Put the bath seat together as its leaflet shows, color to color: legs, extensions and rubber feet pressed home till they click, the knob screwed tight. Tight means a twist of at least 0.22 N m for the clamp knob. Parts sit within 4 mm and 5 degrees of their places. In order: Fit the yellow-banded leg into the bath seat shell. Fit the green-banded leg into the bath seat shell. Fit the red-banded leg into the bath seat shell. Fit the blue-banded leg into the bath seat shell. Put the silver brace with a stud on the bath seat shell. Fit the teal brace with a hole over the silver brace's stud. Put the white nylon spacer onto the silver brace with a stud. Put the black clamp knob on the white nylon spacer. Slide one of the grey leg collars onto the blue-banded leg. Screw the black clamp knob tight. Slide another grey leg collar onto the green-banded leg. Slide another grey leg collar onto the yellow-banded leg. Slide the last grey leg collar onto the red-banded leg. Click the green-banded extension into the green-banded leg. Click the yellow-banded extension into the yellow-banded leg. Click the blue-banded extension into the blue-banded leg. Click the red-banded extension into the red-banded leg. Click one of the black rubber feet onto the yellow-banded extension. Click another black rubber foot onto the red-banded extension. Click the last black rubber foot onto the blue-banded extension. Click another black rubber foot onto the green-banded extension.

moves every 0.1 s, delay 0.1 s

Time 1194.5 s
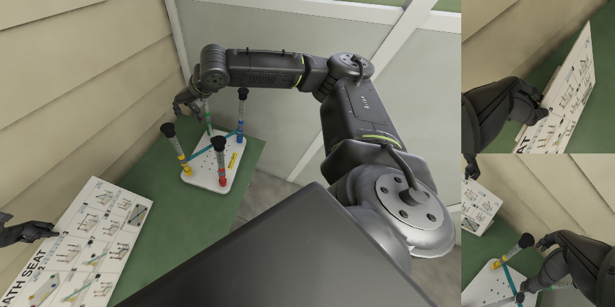C556 R473586348497600503408496539069t512499605i520580606m505580606r492534555l482532550e570549337 L357646269557581490565447446000t517471604i523457604m504464601r491464547l482465543e385568202

L507502493500507500500
L509503491500507500500t489475487i496509496m500498501
L510503490500506500500i496511495m499500500
hold
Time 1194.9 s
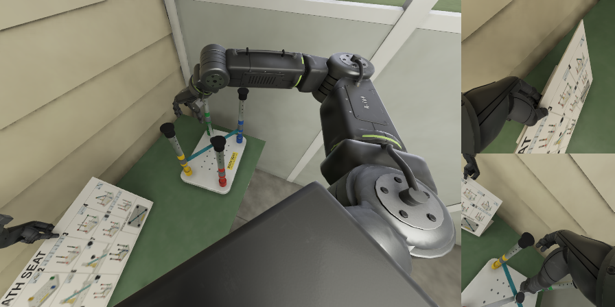C556 R472587348497600503408496539069t512499605i520580606m505580606r492534555l482532550e570549337 L359645267557581487562448441000t515469603i520455605m505462602r491464547l482465543e385568200

L506503494t490477488i496513494m500501499
hold
L503503496499502500500i497515493m500502499
hold
